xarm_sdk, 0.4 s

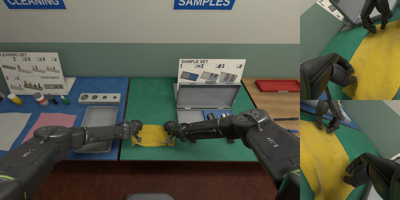R 491 -107 17, 0 0 -100, 91 42 0, 13, tips 13 27 104, 18 52 106, 4 52 106, -10 52 102, -24 54 92. L 498 69 18, 0 0 -100, -90 43 0, 13, tips 13 -27 105, 18 -52 105, 3 -52 105, -11 -52 102, -23 -54 92. Base. Head 0 52. Camera 130 0 799, 61 0 -79, 0 -100 0
right.set_servo_cartesian([490.8, -107.5, 17.3, -179.8, 0.2, 114.7])
right.set_gripper_position(134)
right.move_thumb(12.9, 26.9, 104.3)
right.move_index(17.6, 52.1, 105.6)
right.move_middle(3.8, 52.2, 105.6)
right.move_ring(-10.2, 52.5, 102.5)
right.move_little(-23.5, 54.0, 91.7)
left.set_servo_cartesian([497.7, 68.7, 17.5, 180.0, 0.0, -115.5])
left.set_gripper_position(132)
left.move_thumb(12.6, -26.7, 104.6)
left.move_index(17.5, -51.8, 105.1)
left.move_middle(3.5, -52.0, 105.0)
left.move_ring(-10.6, -52.2, 102.0)
left.move_little(-23.2, -53.9, 91.7)
base.move(0.0, 0.0, 0.0)
head.move(0.0, 52.1)

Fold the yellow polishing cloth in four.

right.set_servo_cartesian([491.0, -107.6, 13.0, -179.9, 0.2, 114.6])
right.set_gripper_position(132)
right.move_thumb(12.9, 26.5, 104.5)
right.move_index(17.6, 52.2, 105.7)
right.move_middle(3.8, 51.4, 104.8)
right.move_ring(-10.2, 53.0, 102.4)
right.move_little(-23.3, 54.1, 91.6)
left.set_servo_cartesian([497.6, 68.8, 13.2, 180.1, 0.0, -115.5])
left.set_gripper_position(134)
left.move_thumb(12.7, -26.9, 104.9)
left.move_index(17.5, -51.9, 105.1)
left.move_middle(3.5, -52.1, 105.0)
left.move_ring(-10.5, -53.0, 101.9)
left.move_little(-23.0, -54.6, 91.7)
base.move(-0.1, 0.1, 0.0)
head.move(-0.1, 52.1)
